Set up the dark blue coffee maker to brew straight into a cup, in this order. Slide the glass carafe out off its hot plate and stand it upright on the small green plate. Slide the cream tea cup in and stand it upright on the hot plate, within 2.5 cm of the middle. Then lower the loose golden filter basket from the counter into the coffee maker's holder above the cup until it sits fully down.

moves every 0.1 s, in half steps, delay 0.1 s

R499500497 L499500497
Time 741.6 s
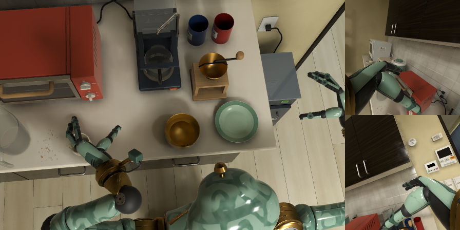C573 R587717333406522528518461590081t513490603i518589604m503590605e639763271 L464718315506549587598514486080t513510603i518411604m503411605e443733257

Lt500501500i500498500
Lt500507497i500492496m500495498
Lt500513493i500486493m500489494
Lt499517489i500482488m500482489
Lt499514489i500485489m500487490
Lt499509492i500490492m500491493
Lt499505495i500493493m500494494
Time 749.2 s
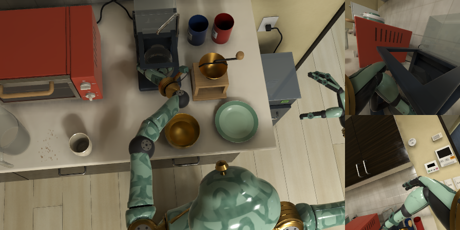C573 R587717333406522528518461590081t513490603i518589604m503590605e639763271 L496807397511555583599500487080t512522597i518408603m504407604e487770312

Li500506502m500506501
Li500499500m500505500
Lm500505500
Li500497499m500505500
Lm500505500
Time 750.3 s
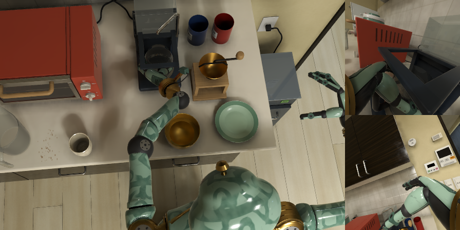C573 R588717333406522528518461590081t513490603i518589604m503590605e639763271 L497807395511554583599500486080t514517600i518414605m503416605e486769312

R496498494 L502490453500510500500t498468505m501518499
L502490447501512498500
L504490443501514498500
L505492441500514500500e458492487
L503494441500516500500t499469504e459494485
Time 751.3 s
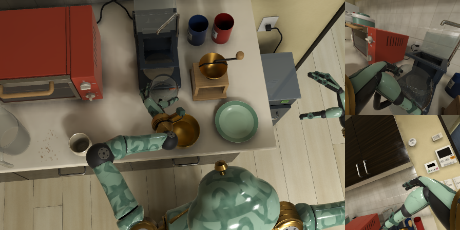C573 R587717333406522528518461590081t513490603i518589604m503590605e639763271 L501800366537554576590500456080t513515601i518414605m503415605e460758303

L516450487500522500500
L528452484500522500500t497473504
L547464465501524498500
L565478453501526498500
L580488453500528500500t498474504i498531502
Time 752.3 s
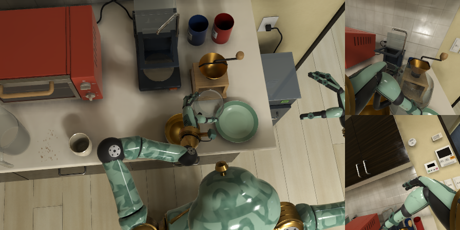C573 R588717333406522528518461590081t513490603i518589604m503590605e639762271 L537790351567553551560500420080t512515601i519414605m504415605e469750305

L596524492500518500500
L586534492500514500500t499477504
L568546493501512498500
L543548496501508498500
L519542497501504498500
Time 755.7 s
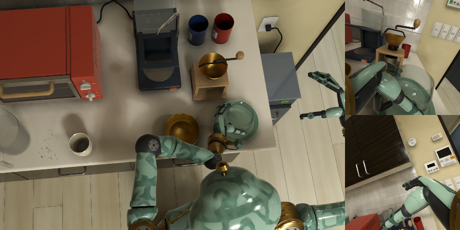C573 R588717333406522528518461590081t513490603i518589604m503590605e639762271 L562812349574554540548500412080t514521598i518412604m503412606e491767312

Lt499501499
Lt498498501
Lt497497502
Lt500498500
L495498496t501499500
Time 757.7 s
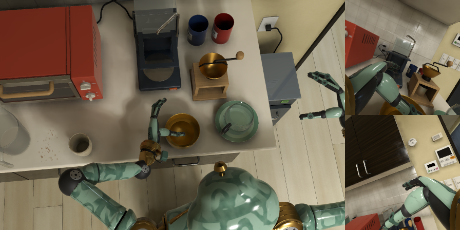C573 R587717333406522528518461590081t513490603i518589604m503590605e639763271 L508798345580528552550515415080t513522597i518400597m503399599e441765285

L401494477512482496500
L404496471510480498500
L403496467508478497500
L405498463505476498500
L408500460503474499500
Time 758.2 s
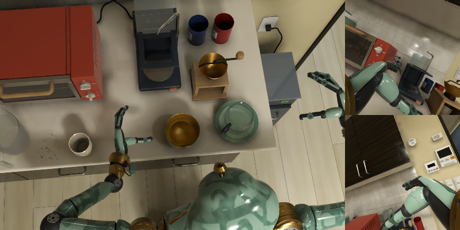C573 R587717333406522528518461590081t513490603i518589604m503590605e639763271 L478796338570519569566521428080t513522597i518400597m503399599e432772251

L410504456498472499500
L411508453496470498500
L415512450493470497500
L419518449489470495500
L426520450486468492500
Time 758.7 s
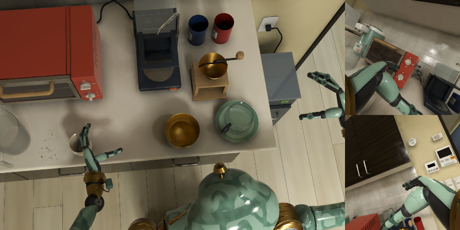C573 R587717333406522528518461590081t513490603i518589604m503590605e639762271 L455798327551521583581518445080t513522597i518400597m503399599e438775229

L431522452484470491500
L437524452484472491500
L445524456485472489500
L459522463486476492500
L472516473490484494500
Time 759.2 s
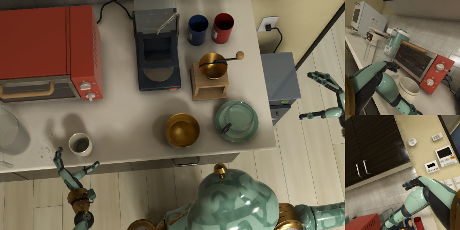C573 R587717333406522528518461590081t513490603i518589604m503590605e639762271 L436804314529530591595504468080t513522597i518400597m503399599e445771218

L485508485495492496500
L496502494498496499500
hold
L500500500
hold
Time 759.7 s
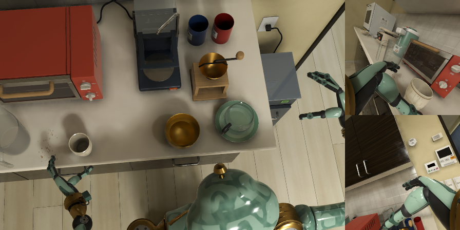C573 R587717333406522528518461590081t513490603i518589604m503590605e639762271 L432807311523534591597500476080t513522597i518400597m503399599e446768217

hold
hold
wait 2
L504508510t500498501i500503502m500504502
L508516523t500490506i500511507m500512506
L509522532t500488506i500511507m500512506
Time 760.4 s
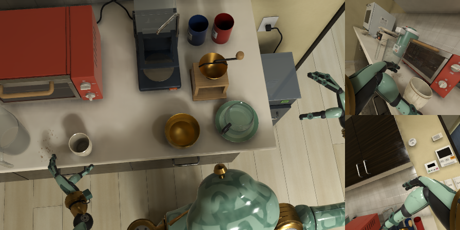C573 R587717333406522528518461590081t513490603i518589604m503590605e639762271 L433808313523534591597500476080t513521598i518401598m503401600e444769219

L511524537t500490505m500510504
L512524540t500493503i500507503m500504502
L511522537i500504501m501500500
L509516532t500486504i500510503m500503501
L507512525t500498501i500503501m500502500
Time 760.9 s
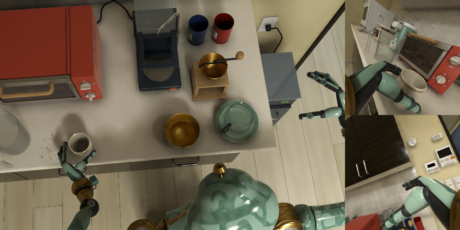C573 R587717333406522528518461590081t513490603i518589604m503590605e639762271 L435814323523534591597500476080t512508604i518414605m503412605e437772232

L505508513t500501500i500498500m500501500
hold
hold
hold
hold
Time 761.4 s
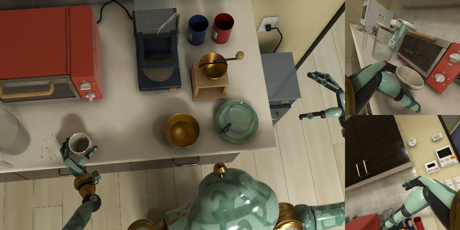C573 R587717333406522528518461590081t513490603i518589604m503590605e639763271 L436815326523534591597500476080t512508604i518415606m503413605e435773238

hold
L503500499
hold
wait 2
Lt500496500i500502500m500505500
Li500502500
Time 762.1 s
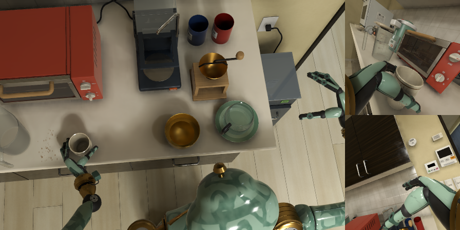C573 R587717333406522528518461590081t513490603i518589604m503590605e639762271 L436815326523534591597500476080t512508604i518415606m503413605e435773238

Li500497499m500505500
Lt500502500m500505500
Lm500505500
Lm500505500
Lm500505500
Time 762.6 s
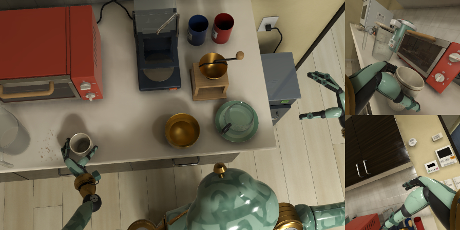C573 R587717333406522528518461590081t513490603i518589604m503590605e639762271 L436815326523534591597500476076t512507604i518414605m504422605e435773238

Lm500505500
Lm500505500
Lt500498501m499500500
Lt500490502i500504501m500502500
Lt501482502i500509502m500504499
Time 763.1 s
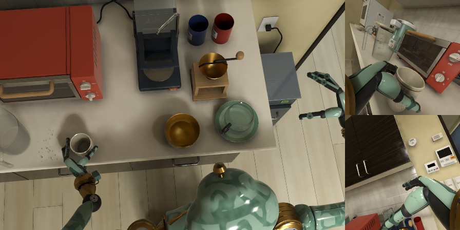C573 R587717333406522528518461590081t513490603i518589604m503590605e639762271 L436815326523534591597500476074t512507604i518414605m503426605e435773238

Lt501477502i500513502m500507499
Lm500507499
L502492501m500508499
L507476505502502501500t501481500
L523470518502504501500
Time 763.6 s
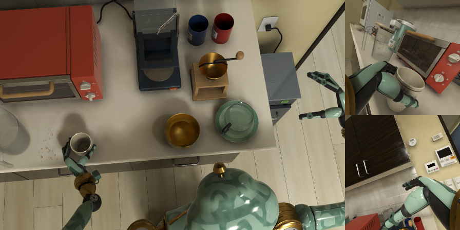C573 R587717333406522528518461590081t513490603i518589604m503590605e639762271 L437813327523534591597500475063t512501605i517422607m503428605e435773237

L545480538500504500500
L561486558500506500500
L570486570500508500500
L573484576501510498500
L573480576501510498500
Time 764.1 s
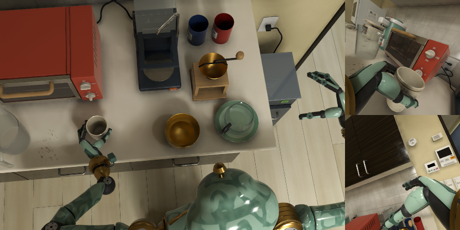C573 R587717333406522528518461590081t513490603i518589604m503590605e639762271 L451809341528534590595500470063t512500605i517422607m503428605e432771255

L570478577502508501500
L568482576502508501500e536490601
L566486577500508500500e543494589
L564490574500506500500e550494583
L554494563500504500500e548498567
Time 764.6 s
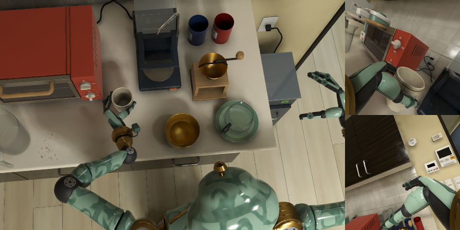C573 R587717333406522528518461590081t513490603i518589604m503590605e639763271 L471805364535534587593500463063t512500605i517422607m503428605e440767284

L538496544
L521498524500502500500
hold
hold
hold
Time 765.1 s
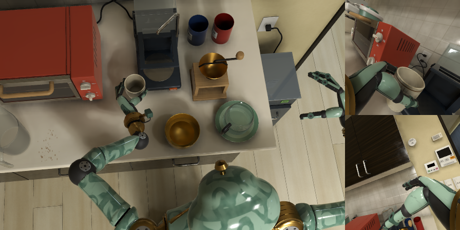C573 R587717333406522528518461590081t513490603i518589604m503590605e639763271 L478804373536534587592500461063t512500605i517422607m503428605e448766294

L498500499
hold
hold
L508500512500502500500
L520500530500504500500
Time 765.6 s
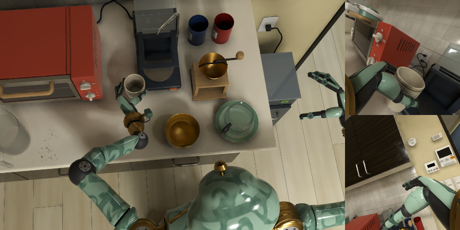C573 R587717333406522528518461590081t513490603i518589604m503590605e639763271 L479804373537534587592500461063t512500605i517422607m503428605e448766294

L533502546500506500500
L542504556500506500500t503481501i499505501
L546504556
L547502550
L544502544
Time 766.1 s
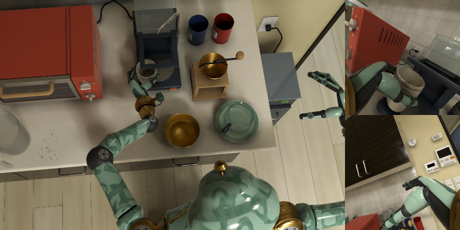C573 R587717333406522528518461590081t513490603i518589604m503590605e639763271 L489805388540534585590500457062t513500605i517422607m503427605e459768303

L540502540501498498500
L528504531t500482501i501506501
L516506519
L507510509
L501514503
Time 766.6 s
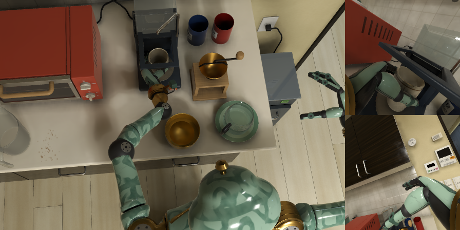C573 R588717333406522528518461590081t513490603i518589604m503590605e639763271 L498807398539534586591500458062t513499606i517422607m503427605e473771309

L498508499
hold
hold
Lt499482500
hold
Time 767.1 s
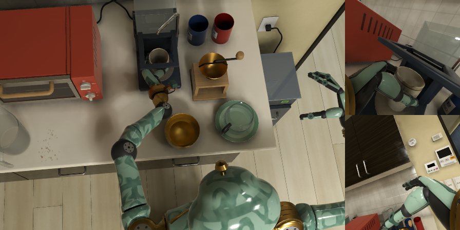C573 R587717333406522528518461590081t513490603i518589604m503590605e639763271 L498809398539533586591500458062t513499606i517422607m503427605e475773310

hold
Lt500491501i500503501m500504500
Lt501500500i499500500m500501500
Lt501502500i500499500m500499500
Lt501502500i500497499m500497500
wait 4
